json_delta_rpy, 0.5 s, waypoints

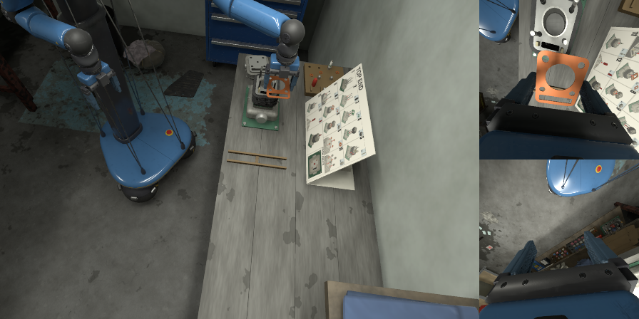R 217 -221 193, 10 0 -99, 0 100 0, 94. L 704 165 243, 0 0 -100, 86 51 0, 86. Base. Camera 973 -620 1046, -22 46 -86, 83 55 8

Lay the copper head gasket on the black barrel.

{"right": {"position": {"x": 0.4, "y": -0.3, "z": -0.2}, "rotation": {"roll": 0.1, "pitch": 0.1, "yaw": 0.0}}, "left": {"position": {"x": 0.6, "y": -0.5, "z": -0.1}, "grip": 0.88}, "base": {"forward": -34.1, "left": 60.4, "turn_left": -3.3}}
